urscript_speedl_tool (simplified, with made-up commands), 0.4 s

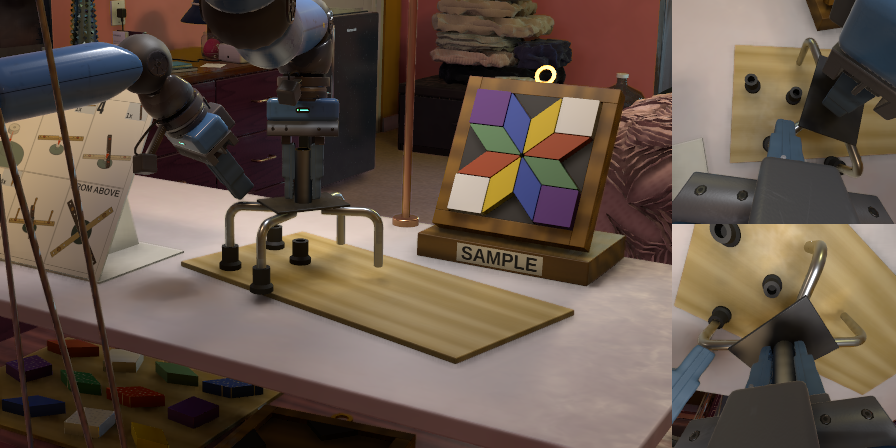R -39 351 1474, 1 99 -14, 100 -1 0, 25. L -125 352 1494, 52 78 35, 57 -1 -82, 0. Base. Camera 478, 0 26 97, 100 -2 0

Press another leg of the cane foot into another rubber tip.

right: speedl(in_tool([0.007, 0.002, 0.008, 0.00, 0.00, 0.00]), a=5)
right: rq_move(254)
left: speedl(in_tool([-0.029, -0.002, 0.045, 0.01, 0.00, -0.01]), a=5)
left: rq_move(254)
set_base([0.000, 0.000, 0.000])
